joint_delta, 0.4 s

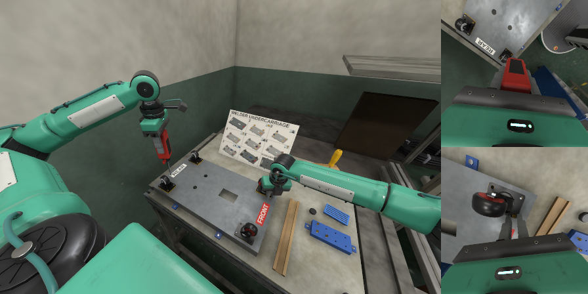R joints 85 10 -102 85 -99 73 48, 588 52 63, 10 5 -99, 49 -87 1, 13. L joints 90 87 -66 125 104 -110 -20, 385 439 327, 0 1 -100, -87 -50 -1, 42. Torso joints 614. Base. Camera 121 40 643, 69 41 -60, 51 -86 0

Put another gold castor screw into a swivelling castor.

R539517526540530537511500 L501500501500501499500490 B500500500
